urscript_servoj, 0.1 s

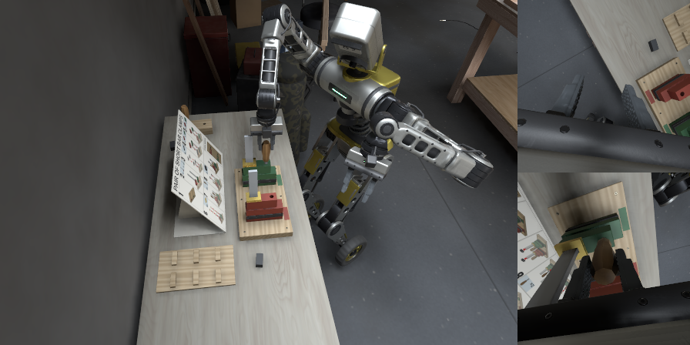R joints 143 2 -142 99 -29 53 171, 412 -41 223, 1 1 -100, -85 53 0, 33. L joints 122 79 -89 122 -90 102 61, 385 358 333, 40 14 -91, 34 -94 0, 53. Torso joints 367. Base. Camera 962 722 1102, -38 -56 -74, -82 57 -1
servoj([2.4874, 0.0303, -2.4836, 1.7344, -0.5050, 0.9304, 2.9863]) # right
rq_move(179) # right
servoj([2.1256, 1.3793, -1.5561, 2.1355, -1.5717, 1.7864, 1.0576]) # left
rq_move(132) # left
set_torso([0.367])
set_base([0.000, 0.000, 0.0000])

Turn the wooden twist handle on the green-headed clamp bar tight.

servoj([2.4848, 0.0293, -2.4813, 1.7307, -0.5067, 0.9323, 2.9787]) # right
rq_move(201) # right
set_base([0.000, 0.000, 0.0001])
